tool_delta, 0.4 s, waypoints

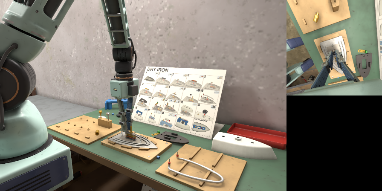R -71 293 733, 0 100 0, 64 0 77, 11. Base. Camera 1204, 0 23 97, 100 2 0

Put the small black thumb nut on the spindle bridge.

R500500500500500538489
